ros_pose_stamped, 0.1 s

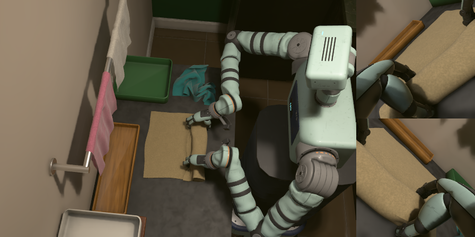R 401 -56 18, 5 9 -99, 100 0 5, 61, tips 13 2 105, 18 75 105, 3 76 105. L 401 106 18, 5 -9 -99, -100 1 -5, 51, tips 13 -3 104, 18 -66 105, 3 -66 105. Base. Camera 439 671 1471, 3 -46 -89, -100 -9 2
right_pose: {position: {x: 0.4009, y: -0.0556, z: 0.0185}, orientation: {x: -0.705, y: -0.707, z: -0.050, w: 0.012}}
right_gripper: {position: 0.0612}
right_thumb: {thumb_x: 0.0131, thumb_y: 0.0016, thumb_z: 0.1048}
right_index: {index_x: 0.0175, index_y: 0.0749, index_z: 0.1054}
right_middle: {middle_x: 0.0030, middle_y: 0.0759, middle_z: 0.1052}
left_pose: {position: {x: 0.4011, y: 0.1063, z: 0.0183}, orientation: {x: 0.703, y: -0.709, z: 0.049, w: 0.014}}
left_gripper: {position: 0.0507}
left_thumb: {thumb_x: 0.0132, thumb_y: -0.0030, thumb_z: 0.1042}
left_index: {index_x: 0.0178, index_y: -0.0664, index_z: 0.1051}
left_middle: {middle_x: 0.0030, middle_y: -0.0662, middle_z: 0.1054}
base: {forward: 0.0000, left: 0.0000, turn_left: 0.000}

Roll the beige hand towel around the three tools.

right_pose: {position: {x: 0.4006, y: -0.0559, z: 0.0189}, orientation: {x: -0.705, y: -0.707, z: -0.046, w: 0.015}}
right_gripper: {position: 0.0465}
right_thumb: {thumb_x: 0.0129, thumb_y: 0.0090, thumb_z: 0.1053}
right_index: {index_x: 0.0175, index_y: 0.0716, index_z: 0.1057}
right_middle: {middle_x: 0.0031, middle_y: 0.0731, middle_z: 0.1049}
left_pose: {position: {x: 0.4010, y: 0.1063, z: 0.0184}, orientation: {x: 0.703, y: -0.709, z: 0.046, w: 0.018}}
left_gripper: {position: 0.0360}
left_thumb: {thumb_x: 0.0132, thumb_y: -0.0115, thumb_z: 0.1042}
left_index: {index_x: 0.0177, index_y: -0.0607, index_z: 0.1044}
left_middle: {middle_x: 0.0030, middle_y: -0.0638, middle_z: 0.1048}
base: {forward: 0.0002, left: 0.0000, turn_left: 0.000}
